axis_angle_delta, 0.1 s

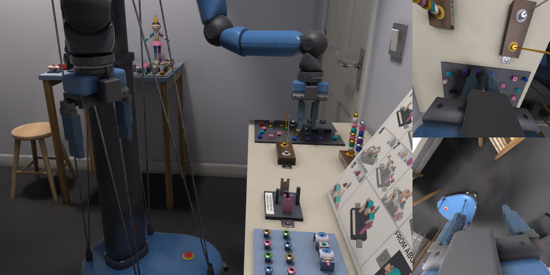R 373 -410 168, 0 0 -100, 0 -100 0, 94. L 509 194 61, 5 -9 -100, -89 -45 0, 24. Base. Camera 886 -777 403, -57 74 -36, 80 61 -1

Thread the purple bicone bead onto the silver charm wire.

right position: 0.0 0.0 0.0
left position: 0.5 0.8 -1.6; rotation: 0.86 0.50 -0.09 5.5
base: 0.0 0.0 0.0
